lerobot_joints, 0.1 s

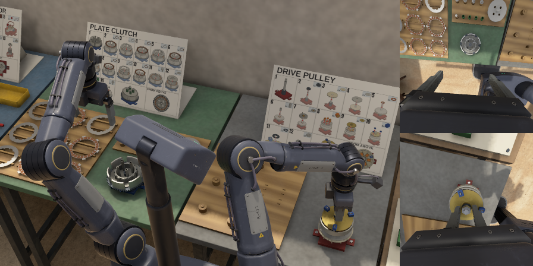R joints -52 47 -99 106 35 69 21, 389 -328 127, 0 0 -100, -96 -28 0, 28. L joints -15 -5 -21 75 -23 107 -13, 323 391 356, 0 0 -100, 0 -100 0, 110. Torso joints 476. Base. Camera -654 -397 1432, 65 30 -70, 37 -93 -6
{"right_j1.pos": -52.4, "right_j2.pos": 47.4, "right_j3.pos": -99.4, "right_j4.pos": 106.1, "right_j5.pos": 34.9, "right_j6.pos": 69.3, "right_j7.pos": 20.6, "right_grip.pos": 26, "left_j1.pos": -15.1, "left_j2.pos": -5.3, "left_j3.pos": -20.6, "left_j4.pos": 74.9, "left_j5.pos": -22.8, "left_j6.pos": 106.7, "left_j7.pos": -12.8, "left_grip.pos": 100, "t1.pos": 476.5, "forward.pos": 0.0, "left.pos": 0.0, "turn_left.pos": 0.0}

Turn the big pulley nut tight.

{"right_j1.pos": -53.7, "right_j2.pos": 40.8, "right_j3.pos": -94.8, "right_j4.pos": 106.0, "right_j5.pos": 27.4, "right_j6.pos": 65.9, "right_j7.pos": 0.3, "right_grip.pos": 26, "left_j1.pos": -15.1, "left_j2.pos": -5.3, "left_j3.pos": -20.6, "left_j4.pos": 74.8, "left_j5.pos": -22.9, "left_j6.pos": 106.8, "left_j7.pos": -12.8, "left_grip.pos": 100, "t1.pos": 476.0, "forward.pos": 0.0, "left.pos": 0.1, "turn_left.pos": 0.0}
